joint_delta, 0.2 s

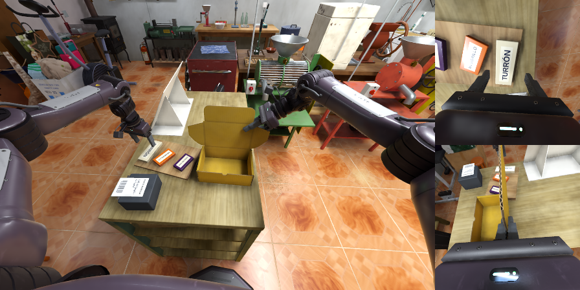R joints 92 23 -92 51 -64 46 39, 636 -30 199, -7 76 -65, 100 5 -5, 3. L joints 96 49 -107 58 -75 9 92, 599 432 84, 10 -1 -99, 14 99 0, 78. Torso joints 732. Base. Head 9 46. Camera 137 14 604, 69 10 -72, 15 -99 0

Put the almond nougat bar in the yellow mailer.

R500498498497500502499497 L478492501490519500497497 B500500500
